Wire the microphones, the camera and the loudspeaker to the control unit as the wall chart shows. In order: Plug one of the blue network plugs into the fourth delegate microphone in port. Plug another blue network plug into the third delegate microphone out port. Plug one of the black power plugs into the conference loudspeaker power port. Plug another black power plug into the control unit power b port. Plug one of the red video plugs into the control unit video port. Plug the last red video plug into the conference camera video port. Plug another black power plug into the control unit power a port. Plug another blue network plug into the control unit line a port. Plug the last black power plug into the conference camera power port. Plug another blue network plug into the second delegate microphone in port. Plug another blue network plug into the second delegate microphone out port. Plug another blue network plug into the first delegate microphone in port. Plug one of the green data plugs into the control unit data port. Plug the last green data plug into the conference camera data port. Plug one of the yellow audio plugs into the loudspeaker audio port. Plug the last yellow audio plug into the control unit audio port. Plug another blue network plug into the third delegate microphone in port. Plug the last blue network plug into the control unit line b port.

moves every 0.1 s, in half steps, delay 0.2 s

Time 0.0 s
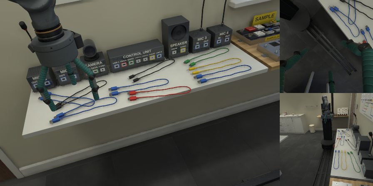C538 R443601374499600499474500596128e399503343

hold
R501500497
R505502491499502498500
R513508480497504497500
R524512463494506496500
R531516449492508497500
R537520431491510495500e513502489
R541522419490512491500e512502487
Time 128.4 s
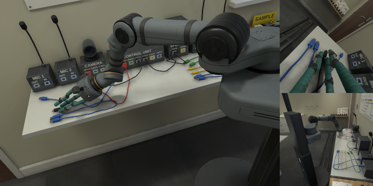C538 R398653426411545492455411496024e489568414

R494510502
R498512501
hold
hold
hold
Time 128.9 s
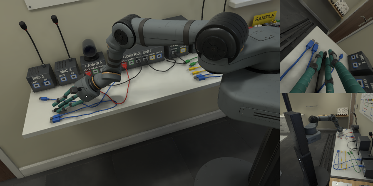C538 R397653426411545492455411496024e488569414

hold
R501500502500500500483
R501498502
hold
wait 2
R500496500
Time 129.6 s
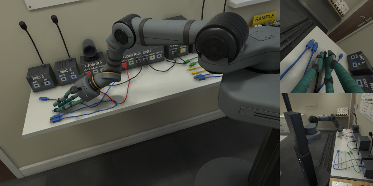C538 R397653426411545492455411496016e488569414

R505470502500502500500
R513444506500508500500
R527426515500518500500
R538424526500528500500
R543428532500534500500
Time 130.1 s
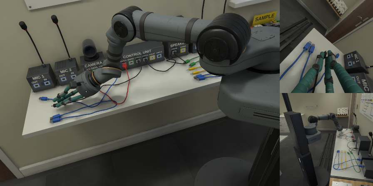C538 R400643428411545498455411499015e490558411

R544434534500538500500
R544444534500538500500
R546456533500538500500e531460449
R544470534500538500500e528476450
R544482534500538500500
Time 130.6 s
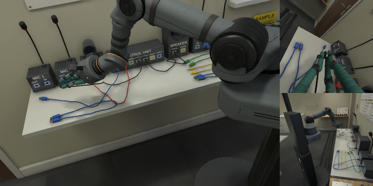C538 R412626437415545527457411514015e499541400

R546492533500540500500
R546498533500540500500
R546500533499540498500
R546504533499538498500
R546510533500538500500
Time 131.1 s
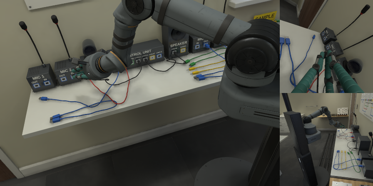C538 R424624446429545554464411528015e502539390

R546518533502540499500
R546528533502540499500
R546538533500538500500
R544548534500538500500
R544554534500538500500
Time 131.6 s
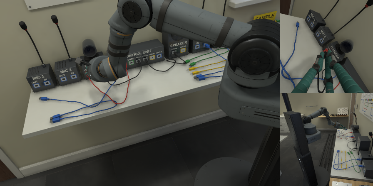C538 R437631456454546576477411539015e498544386

R540558536500536500500
R533556539500530500500
R518544540499520498500
R504530537
R497514520500502500500
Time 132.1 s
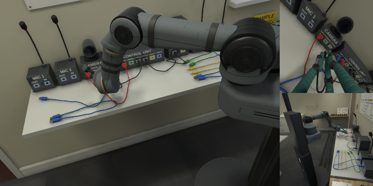C538 R445643465475545586487411544015e491558389

hold
hold
hold
hold
hold
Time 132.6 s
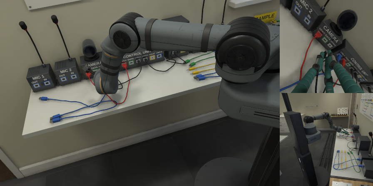C538 R445645468476545586488411544015e490560391

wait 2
R498500505
R493496524500504500500
R488496546500508500500
R488496550500508500500
R487498544
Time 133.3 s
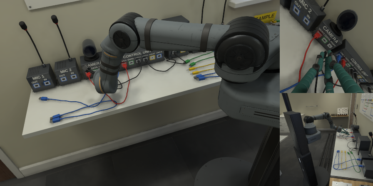C538 R444644471478545587489411544015e488562394

R489496532
R494498524
R495500515
R496500512501500502500
hold
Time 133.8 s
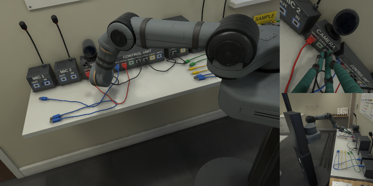C538 R442644479481546587489411545015e487563399

hold
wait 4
R496500517
R494500524
R495500530
R494500533
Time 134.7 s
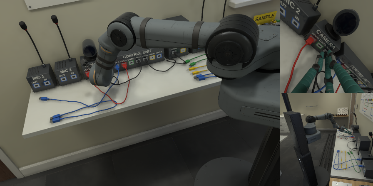C538 R441644480481546587490411545015e487563399

R494500528
R496500523
R499500513
R503500501
R504500499
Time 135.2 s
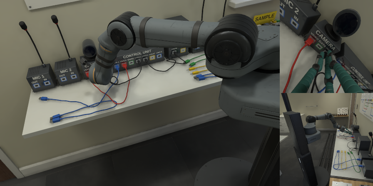C538 R441644481480546586489411545015e487563400

hold
hold
R503498501500502500510
R502498499500500500508
R502500499
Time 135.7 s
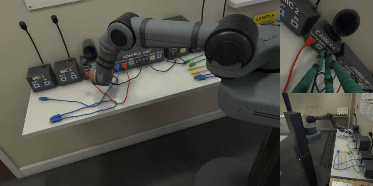C538 R441644481480546587490411544016e487563400

hold
hold
hold
R500496496
R502476484
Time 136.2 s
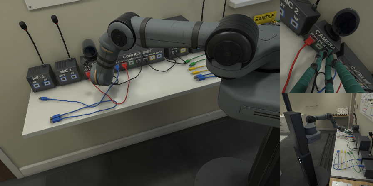C538 R441644481480545587490411544023e487563400

R505454470500496500500
R503442449500482500500
R500442431502470499500
R499446421502466499500
R497450422500466500500
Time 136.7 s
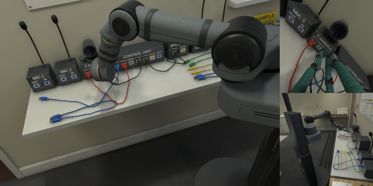C538 R442631468466545583483411542023e493550393

R495452427500466500500
R497454432500468500500
R497464445499474498500
R496474463499482498500
R497488482500490500500
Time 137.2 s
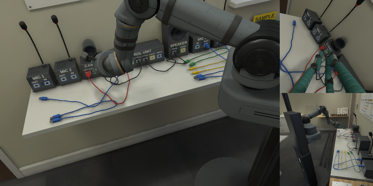C538 R441620451445545570472411536023e506534385

hold
hold
R498500501
hold
hold
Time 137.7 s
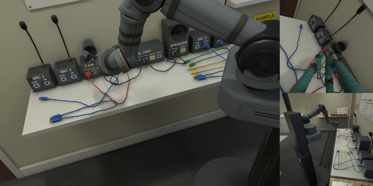C538 R441619448442545568471411535023e508533384

B503502500
B511509500
B523519500
B533528500
B540534501
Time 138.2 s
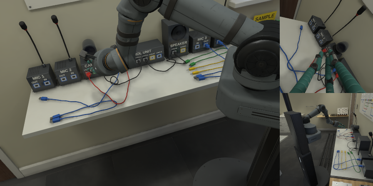C538 R433618446442545568471411535023e502533383

B544537501
B544537501
B540533500
B533527500
B523520500
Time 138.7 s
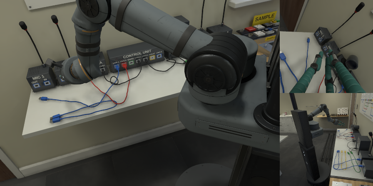C538 R406619438442546568470411535023e473533375

B512510500
hold
hold
hold
hold
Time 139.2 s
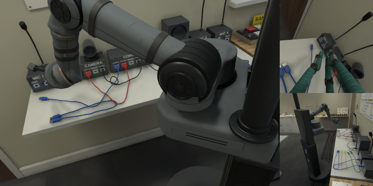C538 R399619437442545568471411535023e465533372

hold
hold
hold
hold
R498504501500498500500
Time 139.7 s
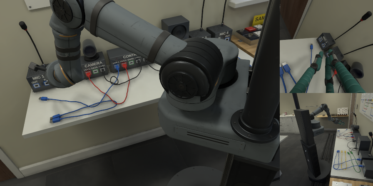C538 R398619436442545568471411535023e465533372

R491516506500490500500
R485532510500480500500
R477546513500470500500
R473554513500466500500
R472558511500464500500
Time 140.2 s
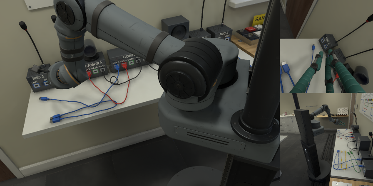C538 R394626438432545558465411529023e465538379

R472560511500462500500
R471562514500466500500
R471564514500470500500
R476554510500480500500
R483542507
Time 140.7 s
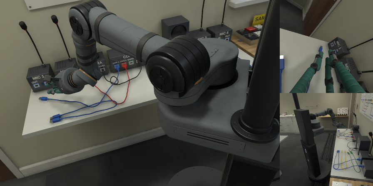C538 R387641441419545538459411518023e463553397

R490522502
hold
hold
hold
R500502500
hold
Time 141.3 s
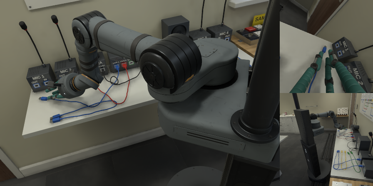C538 R385647442418545535458411517023e462559400

hold
hold
R483504507500490500504
R465512514500482500500
R454518520500480500500
R455518516500480500500
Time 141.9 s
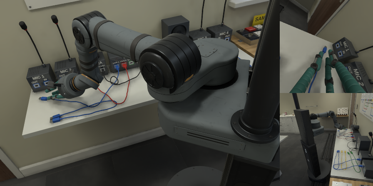C538 R381648444416545529457411514027e461561403

R468520511500484500500
R481524507
R491518504500496500500
hold
hold
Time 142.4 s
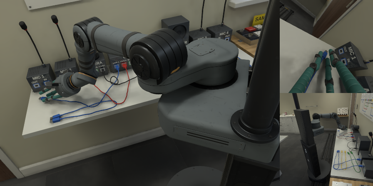C538 R373654447413545520456411510027e457568411

hold
hold
R500500500500500500481
R500498500
hold
hold
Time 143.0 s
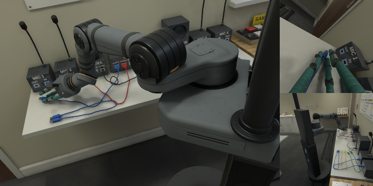C538 R373654446413545519456411509023e457568411

hold
R502496499
R506472500500502500500
R513444499500506500500
R524424501500518500500
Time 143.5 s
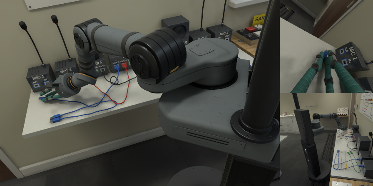C538 R374653446413545520456411510019e458566410

R533420502500528500500e524422441
R538422504500534500500e526426431
R539428506500536500500
R540442508500538500500
R541458505500538500500
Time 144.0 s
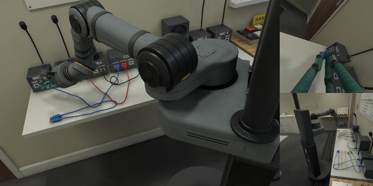C538 R382633447419545538459411519018e463546397

R541472505500538500500
R541486505500538500500
R542500507500538500500
R541512505500538500500
R543524505500538500500
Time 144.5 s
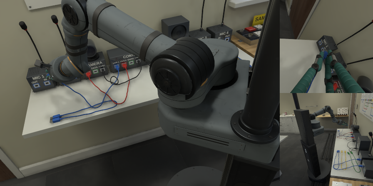C538 R394624449438545564469411533018e464540383

R540536503500538500500
R541550505499538498500
R542558507499538498500
R539562510500534500500
R530560516502530499500
